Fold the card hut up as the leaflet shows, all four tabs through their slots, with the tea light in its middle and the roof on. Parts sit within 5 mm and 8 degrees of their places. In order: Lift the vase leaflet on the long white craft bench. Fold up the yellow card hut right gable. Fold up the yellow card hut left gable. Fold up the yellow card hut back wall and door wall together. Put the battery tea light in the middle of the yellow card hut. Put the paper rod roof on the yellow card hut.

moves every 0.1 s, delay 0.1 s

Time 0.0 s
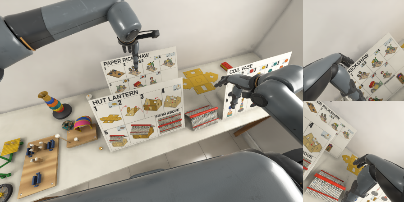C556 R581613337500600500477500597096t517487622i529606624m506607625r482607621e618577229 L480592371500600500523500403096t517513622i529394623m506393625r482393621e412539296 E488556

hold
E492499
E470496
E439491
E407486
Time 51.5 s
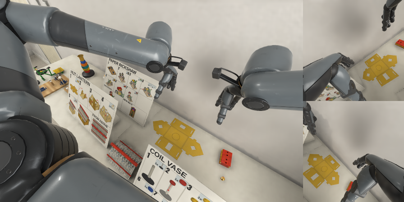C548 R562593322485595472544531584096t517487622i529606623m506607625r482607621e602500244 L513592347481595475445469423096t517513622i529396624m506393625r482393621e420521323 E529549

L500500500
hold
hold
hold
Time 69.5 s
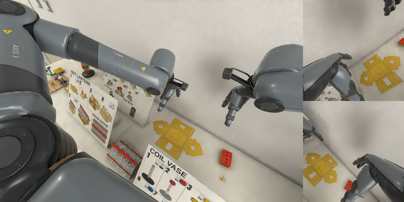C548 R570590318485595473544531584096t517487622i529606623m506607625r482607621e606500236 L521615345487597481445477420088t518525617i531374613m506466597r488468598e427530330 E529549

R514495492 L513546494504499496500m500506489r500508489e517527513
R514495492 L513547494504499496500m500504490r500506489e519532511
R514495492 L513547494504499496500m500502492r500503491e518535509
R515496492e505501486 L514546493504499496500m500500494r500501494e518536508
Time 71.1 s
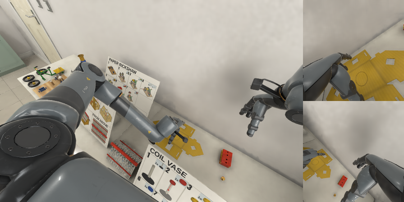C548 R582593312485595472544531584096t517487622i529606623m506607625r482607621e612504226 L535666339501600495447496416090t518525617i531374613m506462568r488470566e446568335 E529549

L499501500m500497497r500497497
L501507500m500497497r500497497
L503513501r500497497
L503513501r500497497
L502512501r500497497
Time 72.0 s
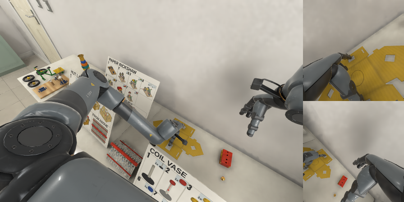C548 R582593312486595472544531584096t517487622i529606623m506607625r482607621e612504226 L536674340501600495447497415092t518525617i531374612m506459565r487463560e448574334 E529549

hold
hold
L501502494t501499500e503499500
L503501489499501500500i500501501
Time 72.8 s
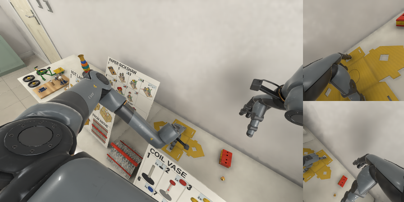C548 R582593312485595472544531584096t517487622i529606623m506607625r482607621e612504226 L538675333501600495446496416092t518525617i531373612m506459565r487462560e451576333 E529549

L507501477
L504501485e507502500
L502501493e505500501
hold
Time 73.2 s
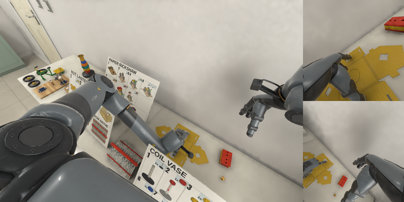C548 R582593312485595472544531584096t517487622i529606623m506607625r482607621e612504226 L540674326501600495445496416091t518524617i531373612m506459565r487462560e453577333 E529549

R500500500
hold
L500501499500501500500
L499501502500502500500
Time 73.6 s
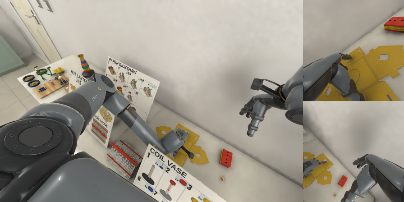C548 R582593312486595472544531584096t517487622i529606623m506607625r482607621e612504226 L541674326501600495445496417091t519525617i531373612m506459565r487462560e454577333 E529549

L498501504500502500500
L498502502500502500500
L498501499500502501500
L498497499500500501500
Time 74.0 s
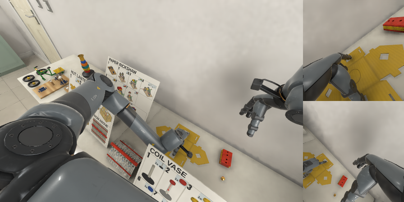C548 R582593312485595472544531584096t517487622i529606623m506607625r482607621e612504226 L540674327501600495442496418091t520525617i531374613m506459565r487462560e453577333 E529549

L498491501
L499483501500499500500i500500499
L500479501
L500484501
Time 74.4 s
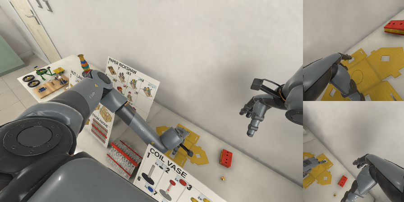C548 R582593312485595472544531584096t517487622i529606623m506607625r482607621e612504226 L540667327501600495443496418089t519524617i531376614m506459565r487462560e451573335 E529549

L500493500i500497498e501493502
hold
hold
Li500499499
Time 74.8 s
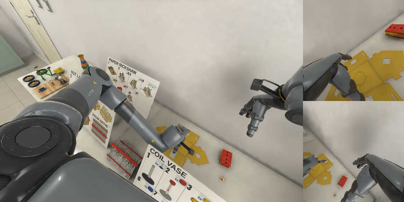C548 R582593312485595472544531584096t517487622i529606623m506607625r482607621e612504226 L540666327500600495443496418091t519524617i531374612m506459565r487462560e451572335 E529549

hold
hold
Lt500499501i500501501m500500501
Lt499495502i499507504m500499503r500500501
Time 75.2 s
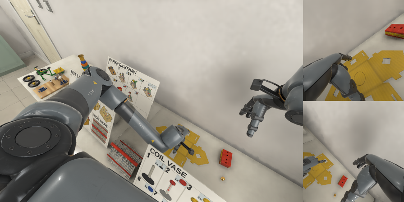C548 R582593312485595472544531584096t517487622i529606623m506607625r482607621e612504226 L540666327500600495443496418089t519524618i531377615m506459565r487462560e451572335 E529549

Lt498492503i498514507m500498507r500499503
Lt497491503i498516508m500499507r500498506
Li499512506m500499506r500498506
Lt499496502m500498504
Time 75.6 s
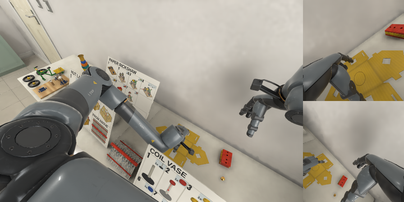C548 R582593312485595472544531584096t517487622i529606623m506607625r482607621e612504226 L540666327500600495443496418073t517514621i529392623m506458572r487461565e451572335 E529549

Lm500498503r500499502
hold
hold
hold
Rm500493500r500499500
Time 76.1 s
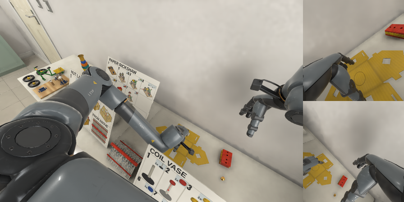C548 R582593312485595472544531584096t517487622i529606623m506607625r482607621e612504226 L540666327500600495443496418070t517513622i529397624m506456575r487460567e451572335 E529549

Rm500467495r502480501
Rm500444474r504448488
Ri500499500m500447458r505437459
Rm500469460r503455448
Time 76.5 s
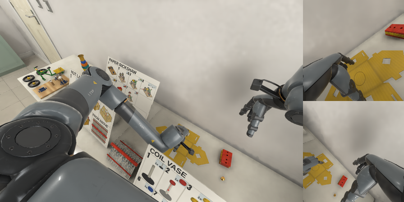C548 R582593312485595472544531584076t517487622i529606624m506554602r486557610e612504226 L540666327500600495443496418070t517513622i529397624m506456575r487460567e451572335 E529549

Rm500490476r501483458
Rm500497491
Rm500499494r500500494
R500503499t500502501i499492502m500500496r500500498 L500500501500501500500t500498501i500502501
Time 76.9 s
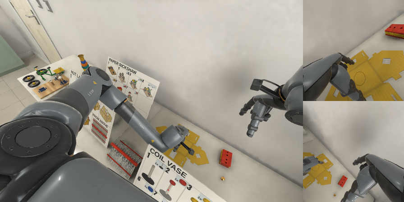C548 R582593312485595472544531584071t517487622i529605624m506543578r487540568e612504226 L540666327500600495443496418070t517513622i529397624m506456575r487460567e451572335 E529549

R499517497501502497500t500508502i499487502 L501500505500508500500t500493502i499508501
R497532495502505495500t500511502i499484499e506514512 L502500510500515499500t500489502i499511501
R495539494502506494500t500511501i499489496e508518516 L502501513500517499500t500487501i499511499
R495541493502506494500t500511498i499490490 L502502514500518500500i499509495
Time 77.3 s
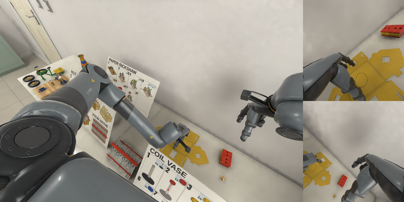C548 R581605310490596475551527582052t517497624i527588623m506544575r487540567e614509231 L540667331500600495429497429055t517504624i528408625m506456575r487460567e449569336 E529549

R495540493503505494500t500510493i499489486e507522519 L502501513499518500500i499510489
R495540492503505494500t500511487i499489488e507527520 L502500513499518499500i499512485
R495539492503505494500t500511486i499490493 L502500513500517499500t500499496i500510488
R496539493503506494500t500511490i499491498 L502501513500517499500t500494492i499510494
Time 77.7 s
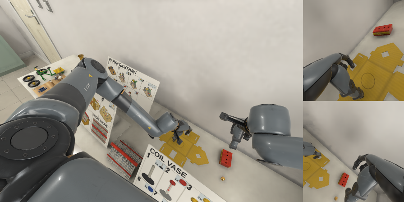C548 R579625307498598480561517578029t517513611i526573609m506544575r487540567e616519240 L541667337499600495411497454039t517496623i527424610m506456575r487460567e449564337 E529549

R496540494502506494500t500511495i499489500e503533523 L503500513499518499500t500488484i499510498
R496540494502505494500t500510498i499495500e501538522 L502501513499518500500t500489486i499511500
R496540493503505494500t500510499i500495500e498534522 L503501513500518500500t500491491i500505500
R496540493503506494500t501503499i500496498m500500499r500500499 L502501512500517499500t500491497i500504500
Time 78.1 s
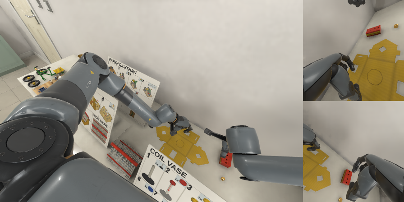C548 R578640304504598483567510573015t517524608i526566609m506544575r487540567e616533250 L542667342499600495403498477022t517484609i526434609m506456575r487460567e452560338 E529549

R495540493503506494500t500496500i500498500m500501500r500500499 L502500513500517499500t500489499
R495540494502505494500t499500500m500500501r500500499e495545515 L502500513500518500500t500496499i500503499
R497540494502505494500t499503500m500500501r500500501 L502500513500518500500t501494498i499510496m500500498r500500498
R498538495503505494500t500504500r500500501 L503500512499517499500t500499500i500501500m500500499r500500499
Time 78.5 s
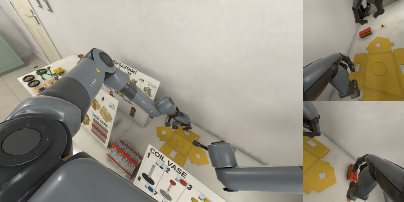C548 R576658302512598485574501567013t517525608i525564609m506544575r487540566e612551258 L543667347499600496400499504012t517476607i525438608m506456575r487460567e458558338 E529549

R498529497502504495500i500499499e491534506 L502500509499513500500t500497500i500498501m500500501r500500501
R498519499501503497500t501507497i499492496m500500497r500500498e497528497 L501500506500508500500i500497501m500500501r500500501
R500509500t500502500i500501500m500500499r500500499 Lt499498500i500497501
R500503499i500502501r500500501 L500500501500501500500t500499500
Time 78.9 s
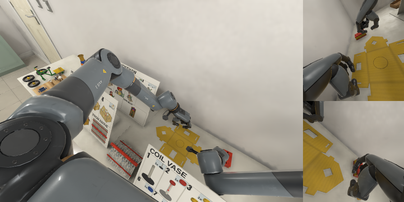C548 R576667301516598487577496564005t518531606i525559607m506544574r487540566e610563259 L544668350499600496402499518009t517472607i525437608m506456575r487460567e462558338 E529549

Rm500500501r500500501
Rm500500501 L500500500
R500500500
hold
R500501500 L500501500
R498508500 L500507498
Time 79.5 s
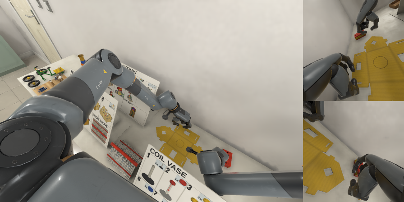C548 R576667301516598487577496564009t517529608i525564609m506544575r487540567e610563259 L544668351498600496402499518009t517472607i526436609m506456575r487460567e462559338 E529549

R496514499501500499500 L500513497
R496515499 L500514497
R497513500 L500513497
R498512500 L500512499501501500500
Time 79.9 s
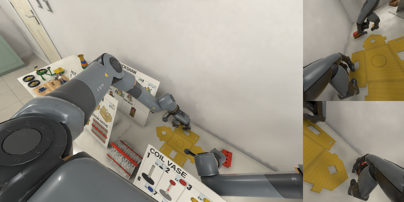C548 R575673301517598488577495564009t517529608i525564609m506544575r487540567e608568259 L544673349498600495402499518009t517472607i526436609m506456575r487460567e463564337 E529549

R499511500 L500510499
L500506499
hold
R501503500i500501501
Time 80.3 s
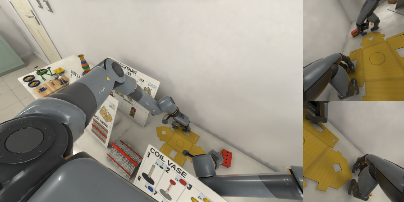C548 R574676302517598488577494564008t517529607i525564608m506544575r487540567e607570260 L544676350499600496402499519009t517472607i525437608m506456575r487460567e464566337 E529549

Rt501499501
R500503500 Lt500499501
R496502503t501498501e496500505 L499505500
R492501506e494500507 L499506500i500498502
R493499506
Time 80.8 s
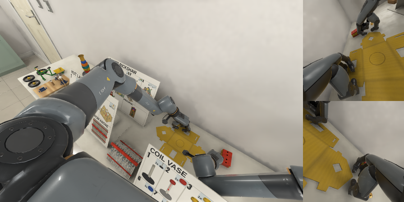C548 R573676302517598488577494564009t517529607i526564608m506544575r487540567e606570262 L544675350499600496402499519009t517472607i525437608m506456575r487460567e464566337 E529549

R496497504t501499501i500501501
R497493503
R497489504i500499500 Lt500499502
R496486505t502501500 Li500497503
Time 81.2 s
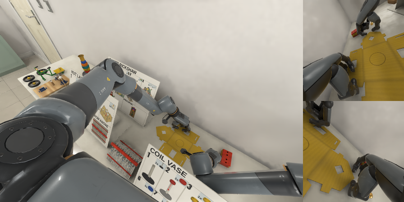C548 R572674303517598488577494564012t516527608i526566610m506544575r487540567e606569262 L544676350499600496402499519008t517472607i525437608m506456575r487460567e464566337 E529549

R495484506
R493483508t503503499i500498499
R492483509e498490506
R491483510e497490507 Li500496502
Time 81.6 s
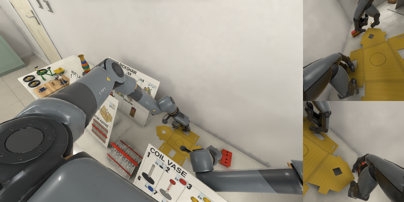C548 R569666304517598488577494564013t515526609i526565610m506544575r487540567e606565263 L544675350499600497402499519008t517471608i525437609m506456575r487460567e463566338 E529549

R491485510t505505498i500498498e498492505
R502494502i500497498e504496497 Lt501500501
R514506493t504503498e509497491
R518524489t502505498i500496498m500500499r500500499e505509491 Lt501501502
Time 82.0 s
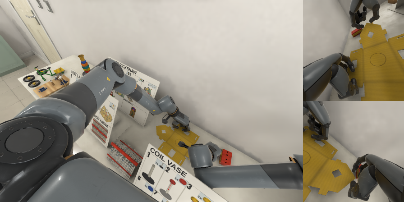C548 R571664304517598488577494564009t519529607i525563608m506544575r487540567e608563262 L545675350499600496402500519008t517470607i525436609m506456575r487460567e464566337 E529549

R515536490t499506498i499494498m500500497r500500497e499519494 Li500496503
R509528494t498499501i500502501m500500501r500500501e498514497 Lt501502502
R504512499m500500501r500500501
R501503501
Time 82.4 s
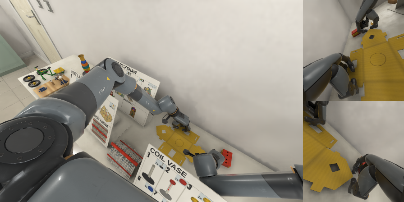C548 R575674301517598488577494564005t518531607i525561608m506544574r487540566e607568260 L544675350499600496402499519008t517471608i525437609m506456575r487460567e464566337 E529549

R501501500 Li500495503
R501501500
Lt501503502
R500500501
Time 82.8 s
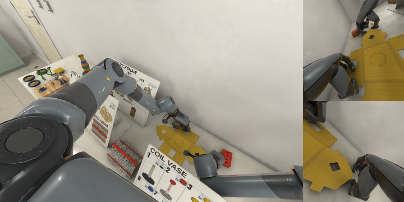C548 R575675301517598488577494564009t517529608i526564609m506544575r487540567e608569260 L544675350499600496402500519008t517471608i525436609m506456575r487460567e464566337 E529549

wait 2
R501500502
Li500494503
Lt501503502
hold
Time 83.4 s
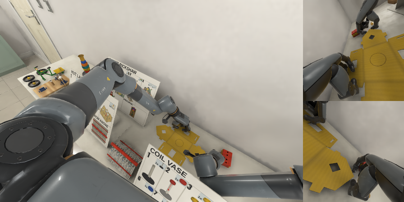C548 R575674301517598488577494564009t517529608i526564609m506544575r487540567e608569260 L544675350499600496402500519008t517471608i525436609m506456575r487460567e464566337 E529549

hold
R493503503500502500500
R486502507500503500500
R487491508499503501500
R491479507499502502500e501486505
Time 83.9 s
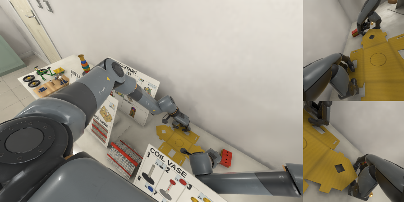C548 R570672303516598487579496561010t517528608i526564609m506544574r487540567e606570262 L544675350499600496402500519009t517471608i526436609m506456575r487460567e464566337 E529549

R493478507500501506500e507483499
R492481508502500509500e510486494
R491483509504500511500t501501499 Lt501503501
R490483510504500511500i500499500m500500502
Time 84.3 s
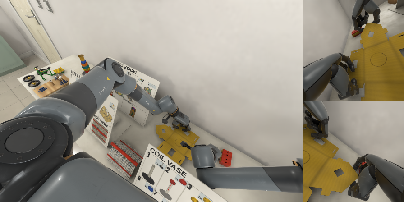C548 R566663306503600491580504560011t516527608i526565609m506544574r487540567e609563260 L544675350499600496402499519010t517472608i526436609m506456575r487460567e463565337 E529549

R488486511504500511500t502502499
R487488512504499511500t502501499
R486489513504499511500
R486490513505499510500e503495497 Lt501501501
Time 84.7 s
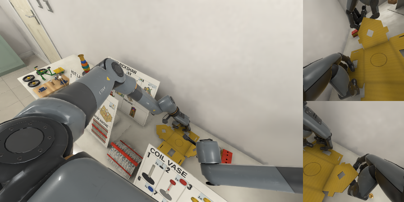C548 R560658311489599496578512562009t518529607i525564609m506544575r487540567e612561257 L545675350499600496402500519010t518473608i526436609m506456575r487460567e464565337 E529549

R486494513505498510500
R486497513506498509500t499500500
R486499513506499509500 Lt500500501
R484500514507498509500 Lt499500500
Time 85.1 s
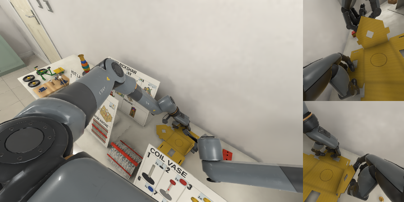C548 R553656316475597503574517565009t518529607i525564609m506544575r487540567e613562255 L545675350499600496402500519010t518472608i526435609m506456575r487460567e464566337 E529549

R479503518509498511500e498513498 Lt500500499
R475508522511498512500t500499501e494520500
R473515523508499508500i500501500e487523508 Lt500499500
R475521522503499504500e479522517 Lt500498500i500500501
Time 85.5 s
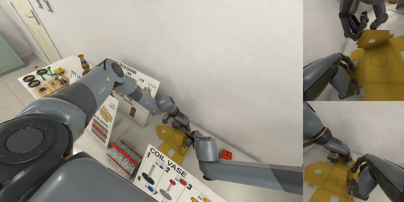C548 R541661327460591515570519569009t517528608i526564609m506544575r487540567e610570257 L544675350499600496402500519010t518472607i526436608m506456575r487460567e463566337 E529549

R479525519498496503500 Lt500495499i500504499m500500497r500500498
R485527515495493505500 Lt500493498i499507497r500500497
R491524510495492506500 Lm500500497
R495519506496493505500 Li500504499m500500497r500500497
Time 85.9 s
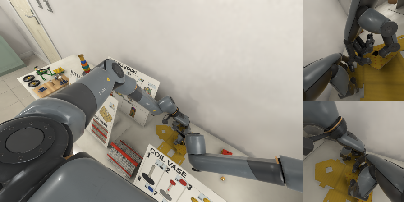C548 R534671332453588505561528574010t518528608i526564609m506544575r487540567e603576262 L544676350499600496402499519001t518467605i525442606m506456572r487460564e463566337 E529549

R498512502497496503500 Lt500499501i500499501m500500497r500500497
Lt500501502i500497502m500500497
Lt500503502i500496502m500500497r500500497
Ri500503503 Li500496502m500500497r500499498
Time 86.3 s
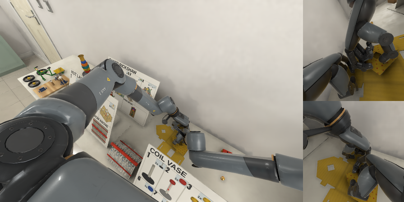C548 R534672333452588503559530575008t518528608i525562607m506544575r487540567e602576263 L544676350498600497402499519001t518466605i525441606m506456569r487460561e464566337 E529549

Lt500504502m500500499r500499499
Ri500504504 Li500496502m500500501r500499501
Ri500505504 Lm500500503r500500502
Lm500500503r500501503
Ri501506505 Lm500500503r500501503
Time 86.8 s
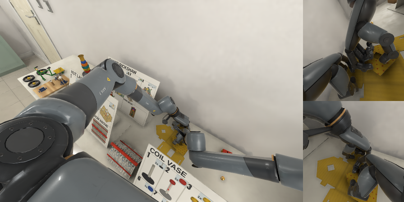C548 R534672333452588503559530575009t517528608i525562607m506544575r487540567e602576263 L544676350499600497402499519002t518467605i525440606m506456569r487459562e464566337 E529549

R499503498499501500500 Li500497502m500500503
R502493495502506496500e503498498 Lt499504502r500500502
R507482492506510493500i501506504e507496495
R514472488506508494500i500501500e515488490 Lm500500501
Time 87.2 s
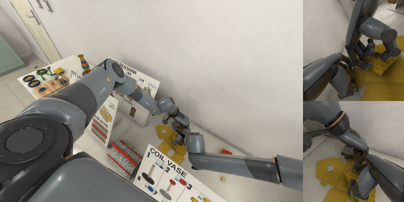C548 R536666330458590512567522571012t517528608i526568612m506544575r487540567e603575261 L545676349499600496402499519003t518468605i525440606m506456572r487460565e464566337 E529549

R521470483503504497500i500497498
R525475480501502499500i500496497 Lt500503502i500497502
R526483479499501499500 Lr500500501
R522490482496501496500e513481489
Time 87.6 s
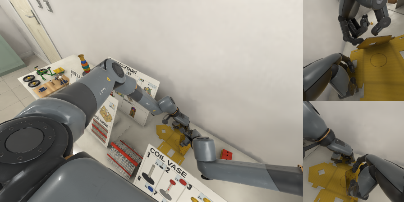C548 R546657323461591515570519569010t517528608i526565609m506544575r487540567e613568253 L544676350499600496402499519004t518468606i525439606m506456573r487460565e464566337 E529549

R517495487492501492500
R513498491491502490500
R510500492491502491500 Lm500500501
R511501491492501491500
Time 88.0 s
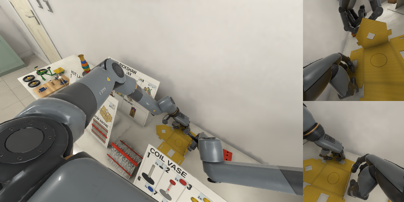C548 R552656317472596505574518565010t517528608i526564609m506544575r487540567e613562255 L544676350499600496402499519004t518468606i525439607m506456573r487460566e464566337 E529549

R511502492494501492500
R507502495496501495500
R503501498498501497500
hold
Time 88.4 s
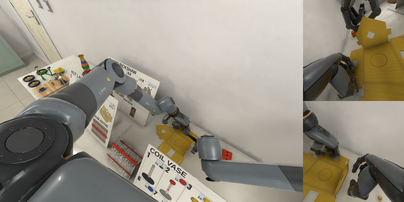C548 R556657314481598499576515563010t517528608i526564609m506544575r487540567e612561256 L544676350499600496402499519004t518468606i525439607m506456574r487460566e464566337 E529549

hold
hold
R504503504500493500500 L494490500500497501500
R508507507501486499500e503495497 L490478501501494501500
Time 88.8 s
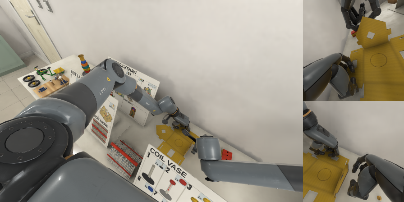C548 R556657315481598499574515566010t517528608i526564609m506544575r487540567e613561256 L543674349498600496402499517006t518470607i525438608m506456574r487460566e462564337 E529549

R510508508502484498500e503494497 L490479502503489500500t500502501i500498501m500500501r500500501
R509508507502484499500e503494497 L489491501503485500500
R509508506502484499500e503497496 L489498501503483501500
R509508507502484499500 L490499501504482501500
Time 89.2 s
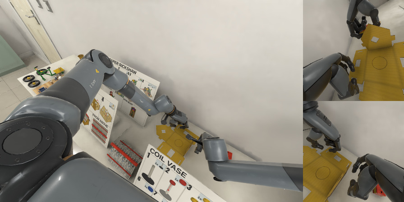C548 R560661318484599497556512582010t517528608i526564609m506544575r487540567e614559255 L539669350498600500400498497009t517471608i526436609m506456575r487460566e454559338 E529549

R510508508502484499500 L490500501504482501500
R509508507502485499500 L490500501504483500500
R509507506502485499500 L489500501504483500500e485506497
R509507507502484499500 L489500501504483501500
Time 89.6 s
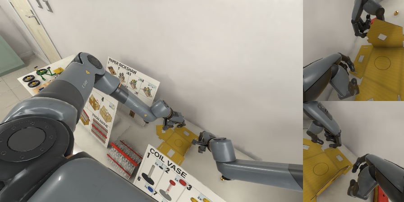C548 R565665322488599496532508595010t517528608i526564609m506544575r487540567e615559253 L533669351496600506406498467009t518471608i526436609m506456575r487460566e446562337 E529549

R509508507502484498500 L490500501504483501500
R509509507501485498500 L490501501504482501500
R507508508501485499500 L490500501504482501500
R505508509502484499500e499503501 L489500501504483501500
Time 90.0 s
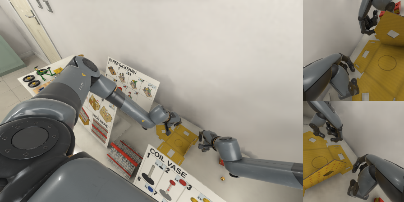C548 R568669325491599495509505599010t517528608i526564609m506544575r487540567e615559252 L529669352492599509418499442009t518471608i526436609m506456575r487460566e442564336 E529549

R502508510502484499500e497505504 L490500502504483501500
R499508511502485499500e496505505 L488501502504483501500
R495507510502485499500 L480500504504483501500
R492505509502484499500 L469500505504482501500e486501496
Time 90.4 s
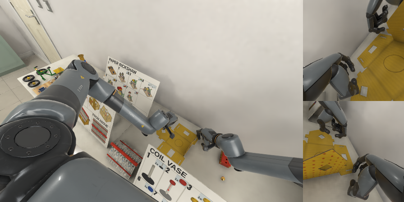C548 R567671329494600496487503599010t517528608i526564609m506544575r487540567e613561255 L522668353488599512434501425009t518471608i526436609m506456575r487460566e439566335 E529549

R490504509502485499500 L462501506504483501500e483500495
R489504509502485499500 L461503506504484501500e483500495
R491503507501488499500 L472510505502489500500
R495503505501492499500 L486516503
